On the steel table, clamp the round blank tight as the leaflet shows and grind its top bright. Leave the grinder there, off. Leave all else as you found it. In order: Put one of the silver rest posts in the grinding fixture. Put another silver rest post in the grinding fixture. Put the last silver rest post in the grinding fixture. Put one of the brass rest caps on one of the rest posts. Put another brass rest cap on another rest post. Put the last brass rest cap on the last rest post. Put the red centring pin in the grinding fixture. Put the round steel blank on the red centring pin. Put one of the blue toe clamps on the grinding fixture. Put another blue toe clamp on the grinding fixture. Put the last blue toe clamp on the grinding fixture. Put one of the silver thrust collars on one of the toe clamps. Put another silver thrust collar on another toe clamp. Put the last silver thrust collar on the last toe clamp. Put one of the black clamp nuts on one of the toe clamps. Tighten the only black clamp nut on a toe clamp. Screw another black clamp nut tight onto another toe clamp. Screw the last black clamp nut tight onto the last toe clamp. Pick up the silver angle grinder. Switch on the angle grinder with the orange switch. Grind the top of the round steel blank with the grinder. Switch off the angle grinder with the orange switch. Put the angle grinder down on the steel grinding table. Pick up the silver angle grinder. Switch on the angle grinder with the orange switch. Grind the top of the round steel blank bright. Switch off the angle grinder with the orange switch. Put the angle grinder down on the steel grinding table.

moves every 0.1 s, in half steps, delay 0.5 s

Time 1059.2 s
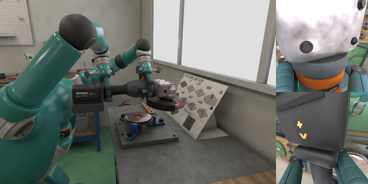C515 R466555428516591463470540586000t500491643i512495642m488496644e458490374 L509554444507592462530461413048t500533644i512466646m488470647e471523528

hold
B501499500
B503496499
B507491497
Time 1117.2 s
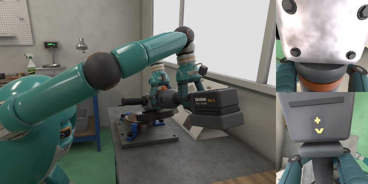C515 R544551389516596479409505458000t500491641i512501642m488502644e476514358 L526562429518594470590497544051t500535644i512468647m488467647e476515510

R477492461504500499500 L476486463
R476492460 L476486463502504496500
R476492463503500500500 L475486465502504496500
R478494465 L475490468502504496500
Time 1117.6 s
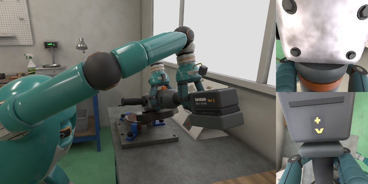C515 R544551388516596479410505458000t500491641i512501642m488502644e476514358 L526562429518594470590497544051t500535644i512468647m488467647e476515509

R485502478501500499500 L484500480e500494486
R490510493499500499500 L490510493499504496500e501502499
R494506503494500497500e496498496 L496514501494504494500e500506514
R493494507492500494500e496492498 L494512503492504491500e497508520
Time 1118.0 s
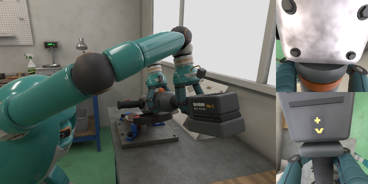C515 R540551379517596480410508458000t500491641i512501642m488502644e473513345 L522562420519594471590495544051t500535644i512468647m488467647e478513503

R481484507e492490494 L486508502e497504517
R473482506e490490490 L474506502499504496500e495500510
R472482505e489490488 L474504505e495498510
R474484508e492492491 L479504509e495498510
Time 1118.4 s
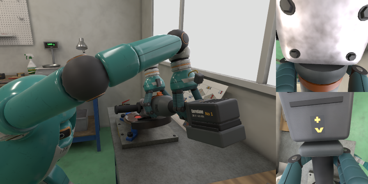C515 R538554375519596479410509458000t500491641i512501642m488502644e472514340 L521565416521593470590494544050t500535644i512468646m488467647e478513502

R477482511e493492496 L483504511e497498511
R478482512e493490498 L484504512e497500511
R480484514e494490500 L484504512e495500513
R480484514e494492500 L485504514e495502513
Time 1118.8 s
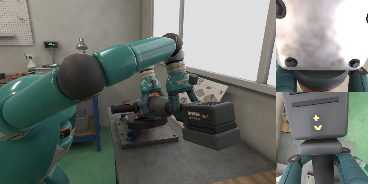C515 R535555376521595476410510458000t500491642i512501642m488501644e471514338 L517565416524591467589493545048t500534644i512469645m488468646e477513505

R483482514e496492501 L485502514e495502513
R484482515e497492503 L487504515e495502513
R485482517e497490506 L490504515e495500513
R485484517e497492506 L490504515e495502513
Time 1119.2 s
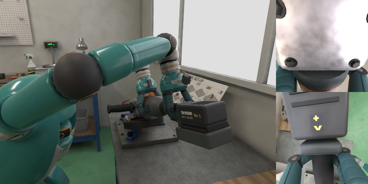C515 R531555377521595476410509457000t500491642i512501642m488501644e469513336 L513566417524591467589493545048t500533644i512469645m488468646e476512507

Re497494503 L494504511e498504510
Le500502503
hold
R496484504
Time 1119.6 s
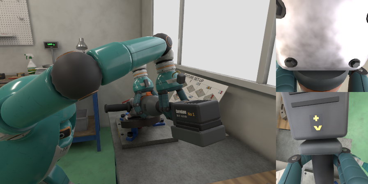C515 R528555379521595476410509457000t500491642i512501642m488501644e469513336 L510565419524591467589493545048t500533644i512469645m488468646e475512510

hold
hold
R496484504
Li500517497m500520495
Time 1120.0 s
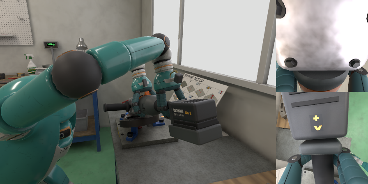C515 R527555381521595476410509457000t500491642i512501642m488501644e469512337 L509565421524591467589493545048t500533644i512469645m488468646e474511512

R494484506 L500504506
R491484511 L495504510
R488484517 L493504515
R488484519 L492504518
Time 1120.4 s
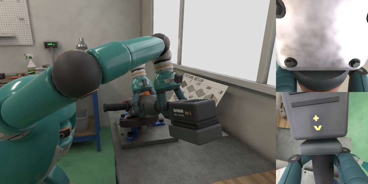C515 R527555381521595476410509457000t500491642i512501642m488501644e469512337 L509565421524591467589493545048t500533644i512469645m488468646e474511512

R488484519 L494504520
R490484518 L495504518
R491484520 L497504520
R491482522 L497502523
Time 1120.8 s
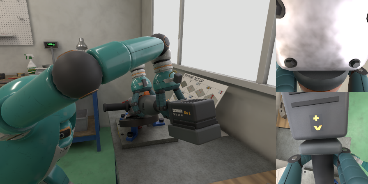C515 R526555381521595476410509457000t500491642i512501642m488501644e469512337 L508566422524591467589493545048t500533644i512469645m488468646e473511512

R492482524 L497504523
R494484522 L499504523
R495484524 L501504524
R498484527 L504504527
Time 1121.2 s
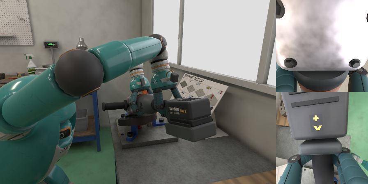C515 R524555385521595476410509457000t500491642i512501642m488501644e469512338 L506566425524591467589493545048t500533644i512469645m488468646e472512516

R499480525501500499500 L505496526503504500500
R501468516507500504500 L504472518507504504500
R500460506513500507500 L501456510510504507500e498480483
R499470499 L494460503507504504500e498482486
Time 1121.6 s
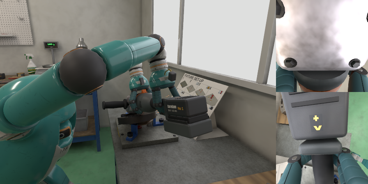C515 R524555389521595476410509457000t500491642i512501642m488501644e470511341 L506566429524591467589493545048t500533644i512469645m488468646e470512520

R496486496 Li500518495e497490494
L493484501
hold
hold
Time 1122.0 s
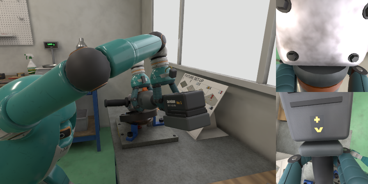C515 R524552394519596479410508457000t500491641i512501642m488501644e472511345 L507564434521593470589494544048t500534644i512469646m488468646e469512522

hold
hold
L493484501
hold
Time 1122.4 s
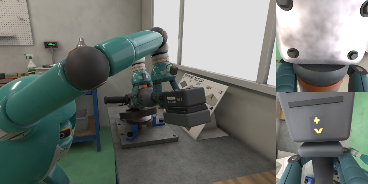C515 R524551394518596481410509457000t500491641i512501642m488502644e471510345 L507561434520594472590494544048t500533644i512469646m488468646e469511520

hold
hold
hold
hold
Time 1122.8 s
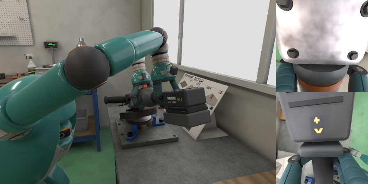C515 R524550394518596481410509457000t500491641i512501642m488502644e471510345 L507561434520594472590494544048t500534644i512469646m488468646e469511520

hold
hold
hold
hold
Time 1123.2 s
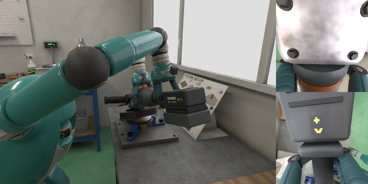C515 R524550394518596481410509457000t500491641i512501642m488502644e471510345 L507561434520594472590494544048t500534644i512469646m488468646e469510520

hold
R487494504501502499500 L484490507500504497500
R479500509502500496500 L477496514500504494500
R483506508499500496500 L480504511500502494500
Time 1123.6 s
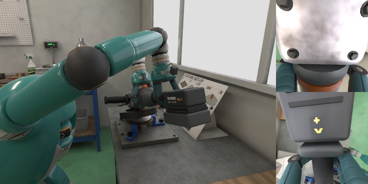C515 R524550394518596481410509457000t500491641i512501642m488502644e471510345 L507561434520594472590494544048t500534644i512469646m488468646e469510520

R492512500 L487512504499502496500
R496508498494500497500 L493514498494504494500
R496496496492500494500e494490503 L496512496492504491500
R492484494494502494500 L496508493
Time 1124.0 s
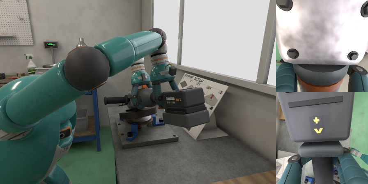C515 R523551395520596481410510457000t500491641i512501642m488502644e471510344 L505563435522593472590492544048t500534644i512469646m488468646e468511522

R490482490 L495506489
R492484486 L498506486e507498487
R495484486 L500506486e507498487
R495484489 L500506489e507500487
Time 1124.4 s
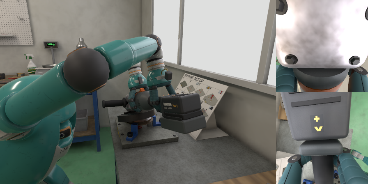C515 R522555394523594477411511457000t500491642i512501642m488501644e471511344 L504566434526591468589490545047t500533644i512470645m488468646e467512525

R493484490 L499506490e506500489
R496484490 L502506490e507502487
R496482490 L502504490e507502490
R497484491 L503506492e506502492
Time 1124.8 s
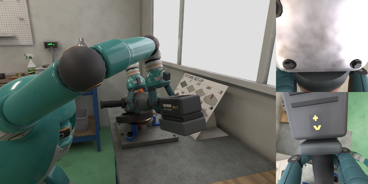C515 R521555391524594476410512457000t500491642i512501642m488501644e470510342 L503566431526591468589490545046t500533643i512470644m488469646e468512523

R497484491 L503506492e507504490
R497484491 L503506492e507504490
R497482491 L503506492e507504490
R499484493 L504506493i500516498e506502492
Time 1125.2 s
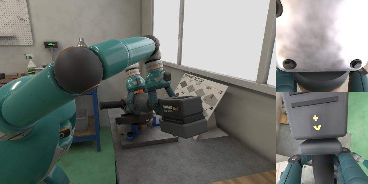C515 R521555388524594476410512457000t500491642i512501642m488501644e469510339 L503566428526591468589490545046t500533643i512470644m488469646e470511519

R499484493 L504506493e506502489
R500484492 L504506493e505502490
R499484493 L504506493e506504492
Le504504496
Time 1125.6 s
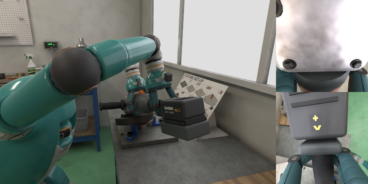C515 R521555386524594476410512457000t500491642i512501642m488501644e468511337 L503566426526591467589490545046t500533643i512470644m488469646e471511518

R497482503
hold
hold
hold
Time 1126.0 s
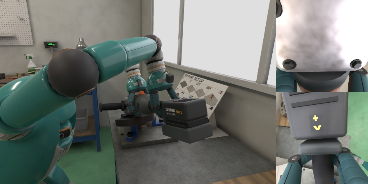C515 R522555383524594476410512457000t500491642i512501642m488501644e468511335 L504566423526591468589490545046t500533643i512470645m488469646e472510515

hold
hold
hold
R497484500 L503506500
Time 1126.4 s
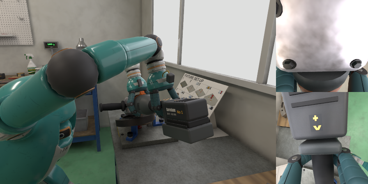C515 R522555383524594476410512457000t500491642i512501642m488501644e467511335 L504566423526591467589490545046t500533643i512469645m488469646e472510514

R500484494 L506506494
R502484493 L507506493
R502484493 L507506493
R500484494 L507506496
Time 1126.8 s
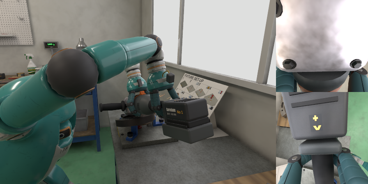C515 R522555383524594476410512457000t500491642i512501642m488501644e467511335 L504566423526591467589490545046t500533643i512469645m488469646e472510514

R500484494 L507506496
R502484496 L507506496
R503484494 L507506496
R503484494 L507506496
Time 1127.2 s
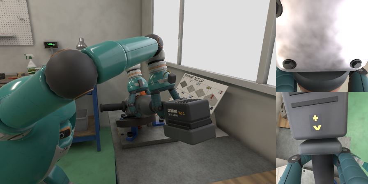C515 R523555380524594476410512457000t500491642i512501642m488501644e467512334 L505566421526591468589490545046t500533643i512469645m488469646e473510512

R502484496 L507506496
R502484496 L507506496
R503484494 L509506497
R504484496 L510506496
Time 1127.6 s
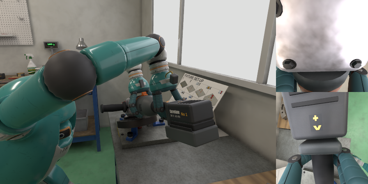C515 R524555379524594476410512457000t500491642i512501642m488501644e467512333 L506566419526591468589490545046t500533643i512469645m488469646e474511511

R504484496 L509506497
R503484497 L509506497
R503484497 L509506497
R504484496 L510506499e504504493
